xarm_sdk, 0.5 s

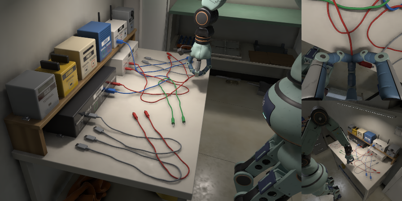R 365 -120 54, 0 0 -100, -1 -100 0, 0, tips 0 -7 133, 7 4 132, -6 4 132. Base. Camera 324 915 565, 19 -82 -54, -97 -25 4
arm.set_servo_cartesian([364.5, -120.3, 54.2, 180.0, 0.0, -0.4])
arm.set_gripper_position(0)
arm.move_thumb(0.0, -7.0, 132.7)
arm.move_index(7.4, 4.5, 132.0)
arm.move_middle(-6.4, 3.6, 132.2)
base.move(0.0, 0.0, 0.0)

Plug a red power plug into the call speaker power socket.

arm.set_servo_cartesian([465.2, -93.3, 94.5, 179.4, -1.0, 37.0])
arm.set_gripper_position(158)
arm.move_thumb(0.0, 15.5, 110.9)
arm.move_index(-20.6, -11.6, 98.1)
arm.move_middle(20.9, -12.7, 98.4)
base.move(-0.1, 0.0, 0.0)
